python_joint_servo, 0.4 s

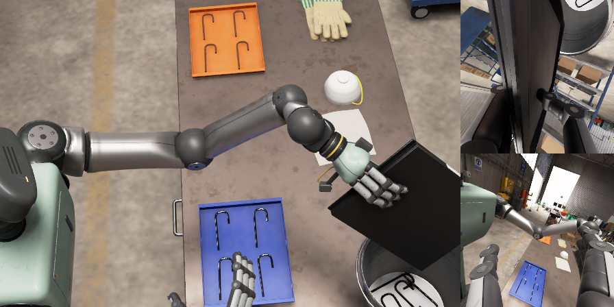R joints 58 56 -15 108 -64 59 141, 439 -155 576, -20 98 -7, 89 21 41, 126, tips 0 -75 145, 23 74 147, 0 74 147, -23 74 147. L joints 71 6 -8 65 -67 -51 -4, 830 58 477, 75 -47 -47, 25 85 -46, 0, tips 0 6 143, 23 -8 147, 0 -9 147, -23 -8 147. Torso joints 793. Camera 502 -667 1738, 0 56 -83, 100 -7 -5
right.servo_j([1.004, 0.976, -0.265, 1.880, -1.125, 1.027, 2.454])
right.gripper.move(0.126)
right.move_thumb(0.000, -0.075, 0.145)
right.move_index(0.023, 0.074, 0.147)
right.move_middle(0.000, 0.074, 0.147)
right.move_ring(-0.023, 0.074, 0.147)
left.servo_j([1.234, 0.097, -0.146, 1.143, -1.177, -0.898, -0.076])
left.gripper.move(0.000)
left.move_thumb(0.000, 0.006, 0.143)
left.move_index(0.023, -0.008, 0.147)
left.move_middle(0.000, -0.009, 0.147)
left.move_ring(-0.023, -0.008, 0.147)
torso.move(0.793)

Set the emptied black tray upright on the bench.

right.servo_j([1.003, 0.976, -0.264, 1.881, -1.125, 1.027, 2.455])
left.servo_j([1.158, 0.185, -0.170, 1.374, -1.164, -0.832, -0.206])
left.move_thumb(0.000, -0.020, 0.126)
left.move_index(0.023, 0.011, 0.137)
left.move_middle(0.000, 0.011, 0.137)
left.move_ring(-0.023, 0.013, 0.135)
